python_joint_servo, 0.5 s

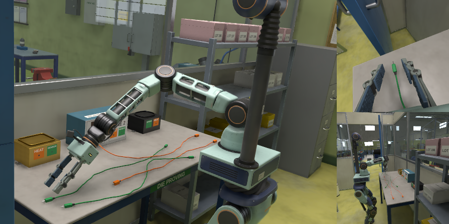R joints -5 76 62 94 81 -17 29, 426 577 881, 9 72 -69, 99 -13 -1, 50. Torso joints 383. Base. Camera -566 1318 1515, 56 -78 -27, -79 -61 11
arm.servo_j([-0.089, 1.323, 1.087, 1.640, 1.410, -0.304, 0.509])
arm.gripper.move(0.050)
torso.move(0.383)
base.move(0.000, 0.000, 0.000)

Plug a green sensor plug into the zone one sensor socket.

arm.servo_j([-0.117, 1.410, 1.073, 1.603, 1.198, -0.312, 0.666])
arm.gripper.move(0.036)
